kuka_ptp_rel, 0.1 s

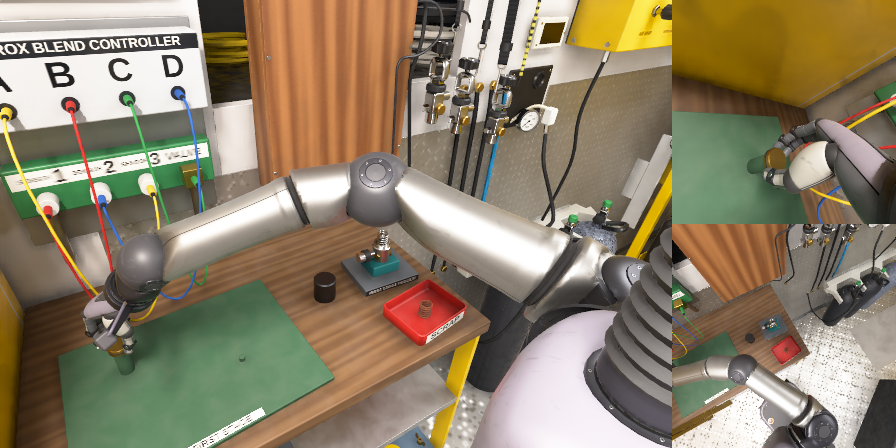R joints 105 -4 58 61 -89 -42 51, 603 153 68, 0 0 -100, 92 38 0, 24, tips 12 20 105, 20 56 106, 5 57 105, -8 34 53. Torso joints 779. Base. Camera 96 239 553, 56 -63 -54, -74 -67 3

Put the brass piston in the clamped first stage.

GRIP(8.7)
